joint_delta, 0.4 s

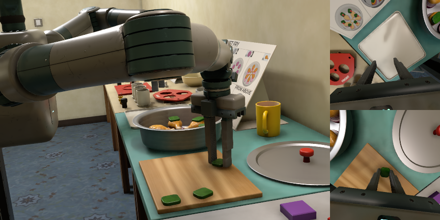R joints 105 53 -109 117 -85 80 28, 532 -280 28, 0 0 -100, 57 -82 0, 33. L joints 122 61 -114 119 -76 86 24, 500 347 113, 0 0 -100, -51 -86 0, 64. Torso joints 562. Base. Camera 244 -1159 391, 17 96 -24, 98 -20 -7

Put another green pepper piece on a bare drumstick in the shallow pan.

R547454553502573554413497 L499500500500500500499500 B500500500
